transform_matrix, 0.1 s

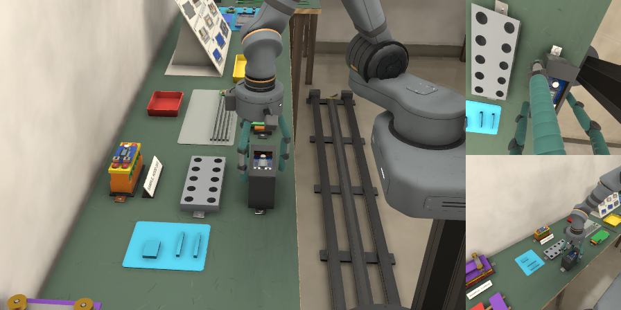R 407 -25 73, 0 0 -100, -50 -87 0, 96. Base. Camera 388 1011 762, 6 -84 -54, -100 -7 0
matrix: 0.867 -0.498 0.001 0.407 -0.498 -0.867 -0.003 -0.025 0.002 0.002 -1.000 0.073; gripper: 0.096
base: 0.000 0.000 0.000

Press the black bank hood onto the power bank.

matrix: 0.867 -0.499 0.000 0.406 -0.499 -0.867 -0.002 -0.025 0.001 0.002 -1.000 0.073; gripper: 0.101
base: 0.000 0.000 -0.001
